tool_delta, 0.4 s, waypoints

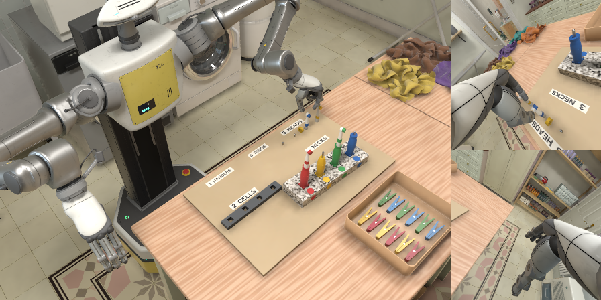R -321 827 491, 0 100 0, 57 0 -82, 104, tips 9 -10 133, 25 112 135, 7 113 135, -11 113 131. L 236 961 1080, 0 100 0, -97 0 -26, 15, tips 15 -28 134, 16 -73 135, 7 -46 80, -11 -43 71. Base. Camera 1076, -4 73 68, 100 6 0

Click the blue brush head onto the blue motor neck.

R500500500500500500500 L500500551500500500499t500500500i500500500m500500500r500500499 B500500500
